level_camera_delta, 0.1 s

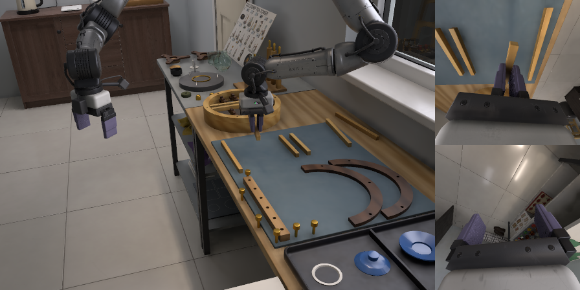R -341 471 1024, 0 100 0, 83 0 -56, 94. L 94 558 1179, 0 100 0, -100 0 -8, 11. Base. Camera 669, -2 46 89, 100 4 0

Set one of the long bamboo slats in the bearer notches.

R500500500 L488499544501520500489 B500500500
